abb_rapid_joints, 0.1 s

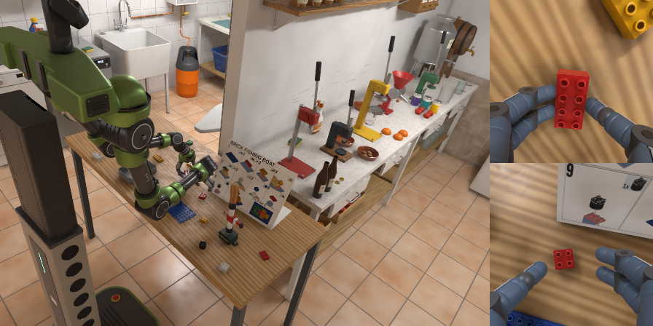R joints -9 9 85 40 -79 69, 590 -72 90, 42 6 -90, 30 -95 8, 51, tips 0 -34 146, 12 33 147, -12 34 146. L joints -7 22 59 27 -49 137, 645 115 31, 0 0 -100, 79 -62 0, 29, tips 0 22 146, 12 -24 146, -12 -24 146. Torso joints 816. Base. Camera -439 -1040 1259, 66 48 -58, 64 -75 12
T_ROB_R: MoveAbsJ [-9.0,8.7,85.4,39.6,-79.4,69.2], vmax, fine, tool0;
T_ROB_R: g_MoveTo 50.9;
T_ROB_R: Set_thumb [0.0,-34.4,145.6];
T_ROB_R: Set_index [11.5,33.4,146.5];
T_ROB_R: Set_middle [-11.5,33.6,146.4];
T_ROB_L: MoveAbsJ [-6.9,22.1,59.4,26.5,-48.5,137.0], vmax, fine, tool0;
T_ROB_L: g_MoveTo 28.9;
T_ROB_L: Set_thumb [0.0,22.2,145.9];
T_ROB_L: Set_index [11.5,-23.7,146.4];
T_ROB_L: Set_middle [-11.5,-23.8,146.4];
Set_torso [815.8];
Set_base [0.0,0.0,0.0];

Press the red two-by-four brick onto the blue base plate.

T_ROB_R: MoveAbsJ [-8.7,10.0,81.6,43.2,-80.6,66.3], vmax, fine, tool0;
T_ROB_R: g_MoveTo 51.1;
T_ROB_R: Set_thumb [0.0,-34.5,145.6];
T_ROB_R: Set_index [11.5,33.5,146.4];
T_ROB_R: Set_middle [-11.5,33.6,146.3];
T_ROB_L: MoveAbsJ [-4.9,19.2,66.2,34.0,-52.8,126.1], vmax, fine, tool0;
T_ROB_L: g_MoveTo 11.9;
T_ROB_L: Set_thumb [0.0,3.3,137.3];
T_ROB_L: Set_index [11.5,-9.9,141.4];
T_ROB_L: Set_middle [-11.5,-9.9,141.4];
